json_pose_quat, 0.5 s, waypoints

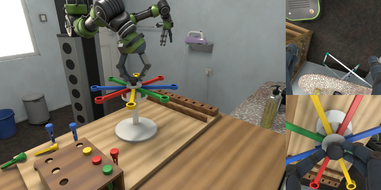R 399 -378 245, 0 0 -100, -100 -7 0, 30, tips 0 -23 144, 12 23 146, -12 24 147. L 330 382 260, 0 0 -100, 17 99 0, 126, tips 0 75 145, 12 -74 147, -12 -74 147. Base. Camera 655 -944 449, -34 85 -41, 93 36 -3
{"right": {"position": [0.399, -0.378, 0.245], "rotation": [0.002, -0.732, 0.681, 0.001], "gripper": 0.030, "thumb": [0.000, -0.023, 0.144], "index": [0.012, 0.023, 0.146], "middle": [-0.012, 0.024, 0.147]}, "left": {"position": [0.330, 0.382, 0.260], "rotation": [0.001, 0.084, 0.996, -0.001], "gripper": 0.126, "thumb": [0.000, 0.075, 0.145], "index": [0.012, -0.074, 0.147], "middle": [-0.012, -0.074, 0.147]}, "base": [0.000, 0.000, 0.000]}

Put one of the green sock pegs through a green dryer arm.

{"right": {"position": [0.340, -0.434, 0.289], "rotation": [0.028, -0.667, 0.744, 0.002], "gripper": 0.034, "thumb": [0.000, -0.026, 0.145], "index": [0.012, 0.024, 0.146], "middle": [-0.012, 0.026, 0.147]}, "left": {"rotation": [0.002, 0.084, 0.996, -0.001]}}
